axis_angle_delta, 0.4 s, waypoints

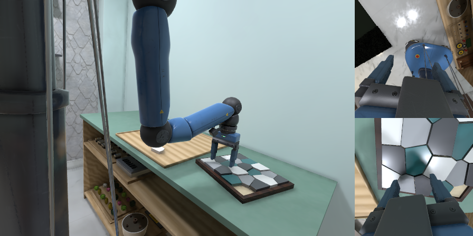R 238 -525 814, 0 -1 -100, -69 -72 1, 74. L 321 225 817, 0 0 -100, 0 -100 0, 94. Base. Camera -441 -263 1133, 97 -8 -23, -6 -99 11

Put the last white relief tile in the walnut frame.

right position: 7.3 13.8 -0.1; rotation: 0.03 0.01 1.00 25.5
left position: 0.0 0.0 0.0
base: 0.0 0.0 0.0
